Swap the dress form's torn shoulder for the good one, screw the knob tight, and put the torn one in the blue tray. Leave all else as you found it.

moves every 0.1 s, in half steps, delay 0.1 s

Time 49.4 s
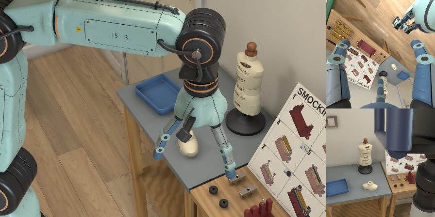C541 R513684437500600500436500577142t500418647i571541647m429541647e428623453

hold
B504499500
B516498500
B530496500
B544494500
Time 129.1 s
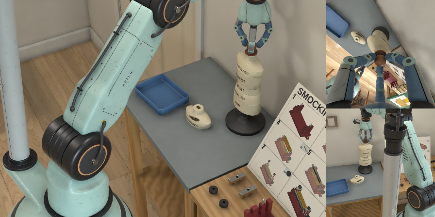C541 R556724577500600500581500441027t500478646i517511646m481509646e494649516

R500500500500410500500
R500500500498400499500i502501500m499501500
R500500500498398499500m499501500
R500500500499400502500t500499500m499501500
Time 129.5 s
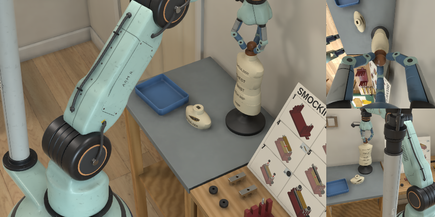C541 R556724577501600500600499506030t500476646i520512646m480511646e494649516

R500500500499400502500i501500500m499501500
R500500500500398500500
R500500500500400500500
R500500500500400500500
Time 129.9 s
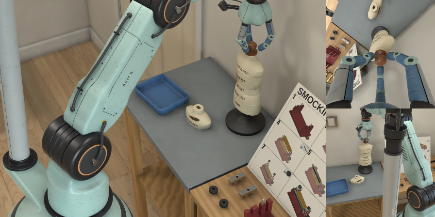C541 R556724577500600500567500574033t500476646i521512646m479512646e494649516

R500500500500400500500
R500500500498400499500
R500500500498398499500
R499500502500398500500
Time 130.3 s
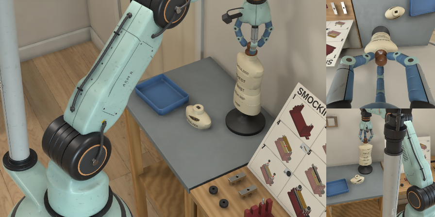C541 R556724577500600500496500600033t500476646i521512646m479512646e494650516

R500500500500402500500
R500500500500400500500
R500500500500400500500t500504500i497498500m504498500
R500500500500400500500m508496500
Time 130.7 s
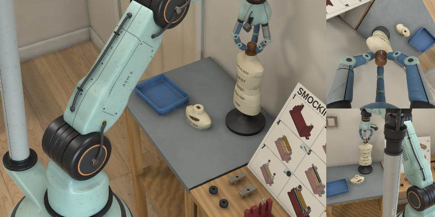C541 R555724577500600500428500569033t500476646i521512646m479512646e494650516

R500500500500406500500t500504500i497498500m504498500
R500500500500442500500t500504500i497498500m499501500
Rt500504500i501500500
Rt500502499i497498498m506498498
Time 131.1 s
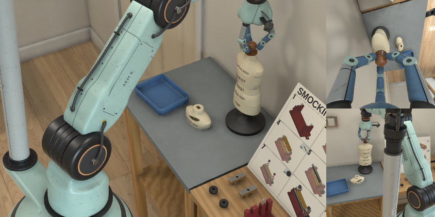C541 R556724577499600500402499522026t500480647i518511647m481510647e494650516

Rt500504498i493495497m512494496
Ri492495497
Rt500504498i493497497m509495496
R500500500500524500500t500505498
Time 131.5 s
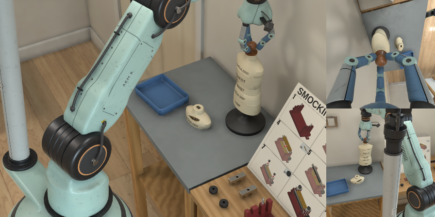C541 R555724577499600500402500522024t500480646i518510646m483509647e494650516

R500500500500568500500i493498497
R498500499500598500500i492498497
R498500499500608500500
R498500499500608500500t500506497i490498496m510494495
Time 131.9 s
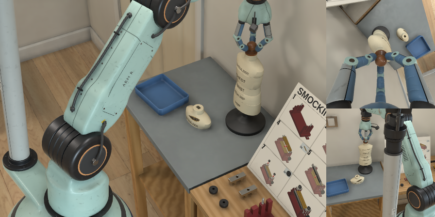C541 R555724577500600500428500569024t500480646i518510646m483509646e494649516

R498500499500610500500t500507497i489497496m511493495
R498500499500610500500
R500500500500610500500t500507497
R500500500500608500500
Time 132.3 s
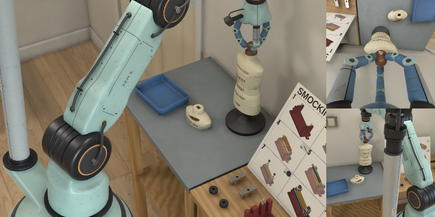C541 R555724577500600500503500600024t500481646i518510646m483509647e494649516

R498500499502608501500
R498500499502608501500
R500500500500608500500
R500500500500608500500
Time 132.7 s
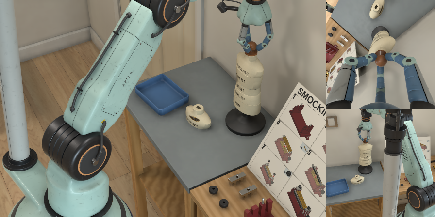C541 R555724577500600500576500565024t500481646i518510646m483509647e494649516

R500500500500610500500
R500500500500608500500i488497495m511492494
R500500500502608501500
R500500500502608501500
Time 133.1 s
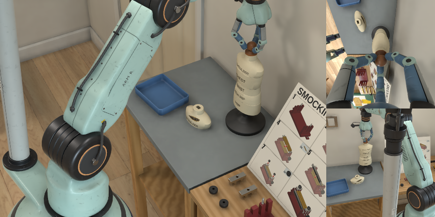C541 R555724577500600500599500487023t500481646i518510646m483509646e494649516

R500500500500608500500
R500500500500586500500
R500500500500540500500
Rt500506498i490499497m509494496
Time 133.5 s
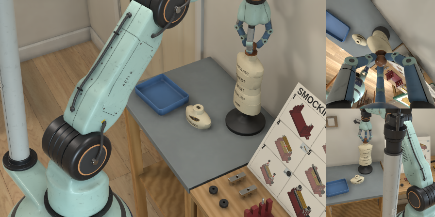C541 R555724577500600500569500428023t500481646i518510646m483509646e494649516

Rt500504498i492500497m508495497
hold
R500500500500496500500t500502499i496500499m504497498
R500500500500488500500t500501500i500499500m501500500
R500500500500474500500t500498500i502501500m498501500
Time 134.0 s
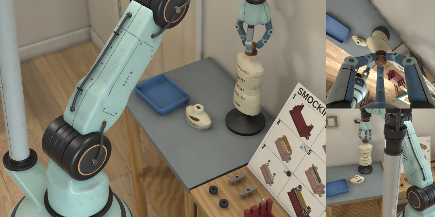C541 R555724577500600500569500427024t500480646i518511646m482509647e494650516

R500500500500460500500t500497500i503501500m498502500
R500502500500440500500
R500500500500418500500m498502500
R500500500500404500500t500499500
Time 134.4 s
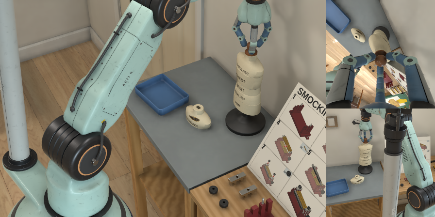C541 R555724577500600500588500452030t500477646i520512646m480510647e494650516

R500500500500400500500t500499500
R500500500500400500500t500499500
R500500500500400500500
R500500500500400500500
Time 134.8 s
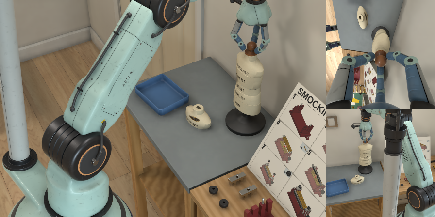C541 R555724577500600500597500525032t500476646i521512646m478511647e494649516

R500500500500400500500
R500500500500398500500
R500500500498400499500
R500500500498400499500
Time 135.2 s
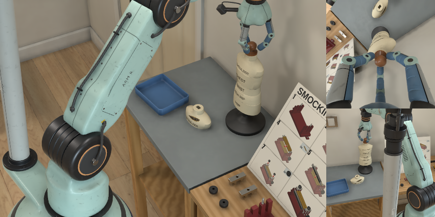C541 R555724577500600500552500585033t500476646i521512646m478511647e494649516

R500500500500398500500
R500500500500398500500
R500500500500400500500
R500500500500400500500
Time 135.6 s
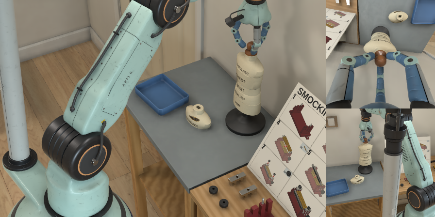C541 R555724577500600500478500597033t500476646i521512646m478511647e494649516

R501500498498398499500
R500500500498400499500t500504500i496498500m506498499
R500500500500400500500
R500500500500422500500t500504500i496498500m505498500
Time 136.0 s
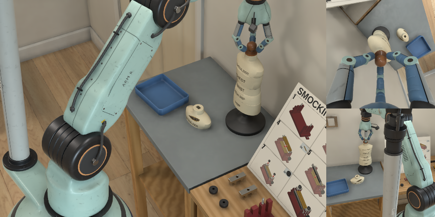C541 R555724577500600500416500555031t500477646i520512646m479511647e494649516

R500500500500462500500t500499500i496497500m500501500
Rt500502499i497498498m503498498
Rt500506497i494495496m508496496
Ri494495496m509495496
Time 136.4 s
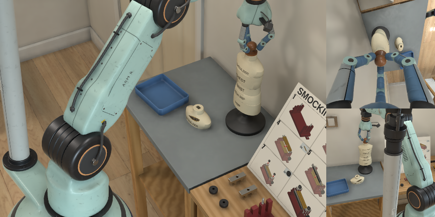C541 R555724577500600500402500522026t500478646i517510647m482510646e494649516

R502500501500524500500t500506498m508496497
R500498500500568500500
R500498500500598500500i493496497m506495497
R500500500500608500500t500506498i492496497m506494497
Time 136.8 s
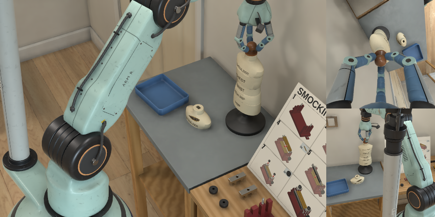C541 R555724577500600500416500554024t500479646i518509646m484511646e494649516

R500500500500610500500t500507497i491496496m507493496
R500500500500610500500t500508497i489495495m508492495
R502500501502608501500m509492495
R502500501502608501500
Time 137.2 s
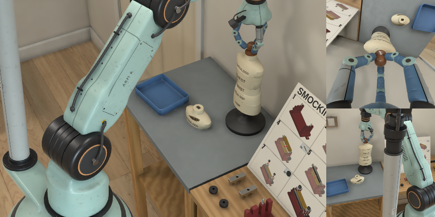C541 R555724577500600500483500599024t500479646i517510646m483510646e494650516

R500498500500606500500
R500500500500608500500
R500500500500610500500
R501498498500608500500
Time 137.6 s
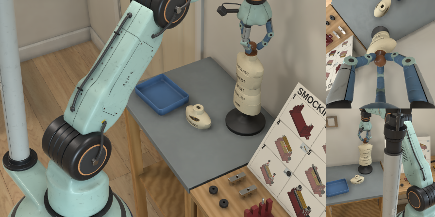C541 R555724577500600500562500579024t500479646i517509646m483510646e494650517

R502500501501608498500
R500500500501610498500
R500500500502610501500
R503500500502608501500
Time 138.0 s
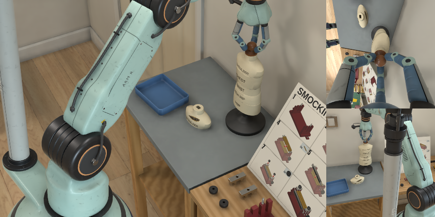C541 R555724577500600500600500508024t500479646i517510646m483509646e494650517

R501500498500608500500
R500500500500608500500
R500500500500584500500
R500500500501540498500
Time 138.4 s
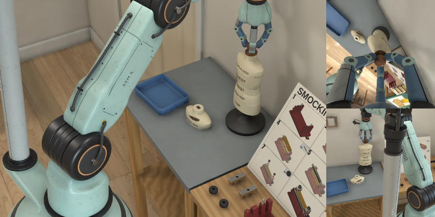C541 R556724577499600500575500434024t500479646i516509646m483509646e494650516

hold
hold
R502500501500492500500t500507497i493496497m506494497
R502500501500482500500t500502499i498499499m502498499
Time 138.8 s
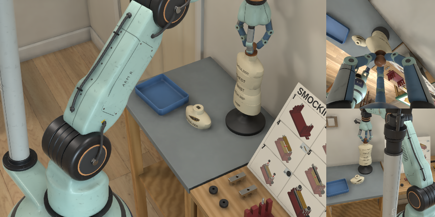C541 R556724577500600500569500428024t500479646i516510646m483509646e494649516

R500500500500468500500t500499500i501500500m499501500
R500500500500452500500t500497500i503501500m498502500
R500500500498428499500
R500500500498408499500
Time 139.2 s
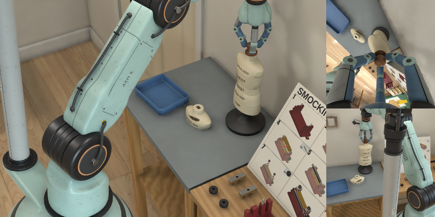C541 R556724577500600500587500451028t500477646i518511646m480510646e494649516

R500500500500400500500i502501500m499501500
R500500500500398500500m499501500
R500500500500400500500i502501500m499501500
R500498500498400499500m499501500
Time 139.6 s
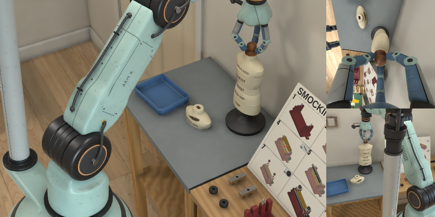C541 R556724577500600500597500525031t500476646i520512646m479511646e494649516

R500498500498400499500
R500500500499400502500t500499500
R500500500499398502500
R500500500500398500500
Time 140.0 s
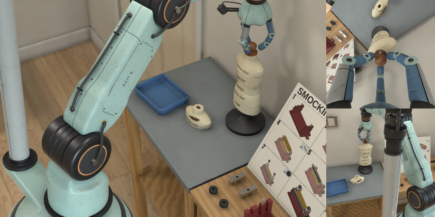C541 R556724577500600500552500585033t500476646i521512646m479512646e494650516

R499500502500400500500
R500500500498402499500
R500500500498400499500
R500500500500398500500
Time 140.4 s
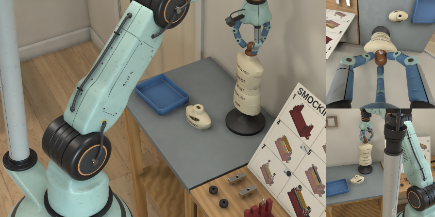C541 R556724577500600500478500598033t500475646i521512646m479512646e494650516

R500500500500400500500
R500500500500400500500t500505500i496498500m504498500
R499500502500398500500t500509500i492495500
R500500500500404500500t500504500i497498500m504498500
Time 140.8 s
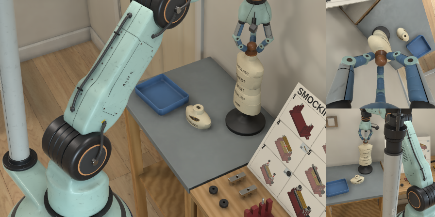C541 R555724577500600500416500555029t500478646i519511646m480511647e494650516

R500500500500442500500t500499500i501500500m504498500
Rt500503499i498497499m502499499
Rt500507498i492494497m506497497
Rt500508497i490494496m508496496
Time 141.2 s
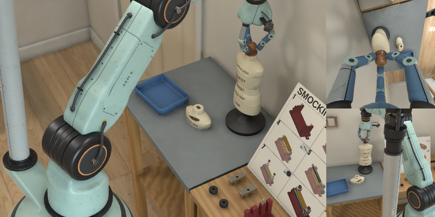C541 R555724577500600500402500522026t500480647i519511647m482510647e494650516

R500500500500508500500
R500500500500546500500
R500500500500588500500
R500500500500604500500
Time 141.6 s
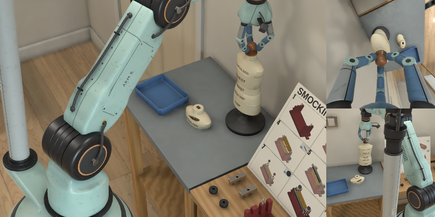C541 R555724577500600500411500545024t500481646i518511647m483510646e494650516

R500500500500610500500t500508497i489494495m509495496
R500500500500610500500i488494494m510494495
R500500500500608500500t500509496i487493494
R501500498500606500500
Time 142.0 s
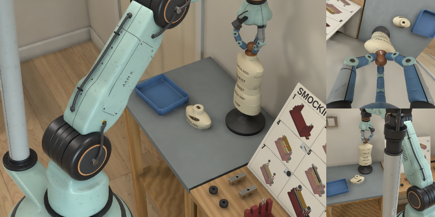C541 R555724577500600500473500596024t500481647i518511647m483510646e494650516

R501500498500608500500
R498500499501612498500i487494494
R498500499501610498500
R500500500502608501500
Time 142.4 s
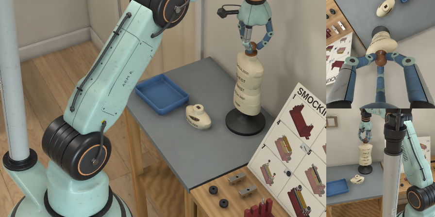C541 R555724577501600500553500585023t500481646i518511647m483510646e494649516

R500500500502610501500
R500500500500610500500
R500500500500608500500
R500500500500608500500
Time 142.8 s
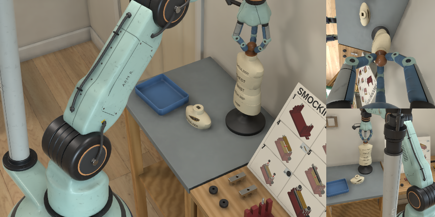C541 R555724577500600500598500519023t500481646i517511647m483510646e494649516

R500500500500610500500
R500500500500610500500
R501500498503602500500
R501500498501562498500
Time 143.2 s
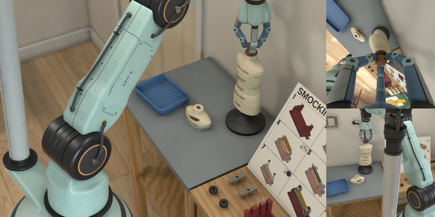C541 R555724577500600500580500440023t500481646i517511647m483509646e494649516

R501500498500520500500
R500500500
hold
Rt500507497i490495496m507496497
R501500498500492500500t500502499i497498499m502499499
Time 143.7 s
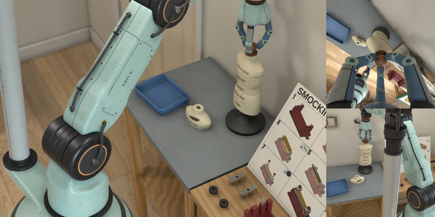C541 R555724577500600500568500427023t500481646i517511647m483509646e494649516

R501500498500482500500t500499500i501500500m499500500
R500500500500468500500t500497500i503502500m497502500
R498500499500452500500t500497500i503502500
R498500499500428500500m498502500
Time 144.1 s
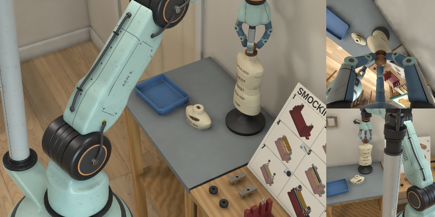C541 R555724577500600500578500437027t500479647i519512647m481509646e494649516

R500500500498408499500t500498500
R502500501498402499500i501500500m499501500
R502500501500400500500
R500500500500400500500
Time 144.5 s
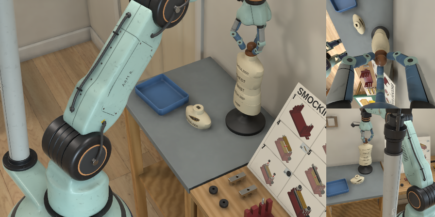C541 R555724577500600500600500496032t500476647i521513647m479511646e494649516

R500500500500400500500
R500498500498402499500
R500500500498402499500
R500500500500400500500
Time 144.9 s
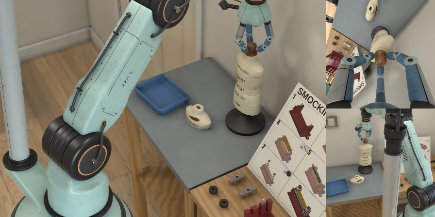C541 R555724577500600500575500566033t500476647i521513647m479512646e494649516

R500500500499400502500
R500500500498400499500
R499500502498400499500
R500498500500400500500
